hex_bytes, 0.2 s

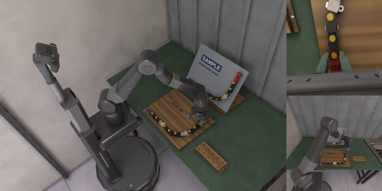R 153 1347 878, 0 100 0, -59 0 81, 26. Base. Camera 1393, -12 76 64, 99 15 0

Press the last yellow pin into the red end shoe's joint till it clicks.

8018007C2800800800C47800800800
